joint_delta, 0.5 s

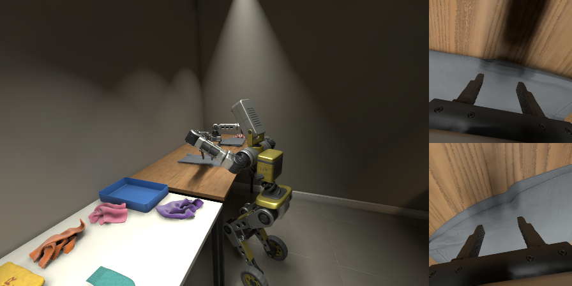R joints 109 27 -104 68 -61 89 -76, 528 -139 887, -9 18 -98, -91 -42 0, 64. L joints 127 28 -117 102 -60 65 -2, 436 61 886, 9 -19 -98, 91 42 0, 64. Torso joints 237. Base. Camera -509 1044 1430, 63 -72 -29, -76 -65 -3

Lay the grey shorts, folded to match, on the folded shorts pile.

R491504498515495486508500 L497490486502498481502500 B500500500
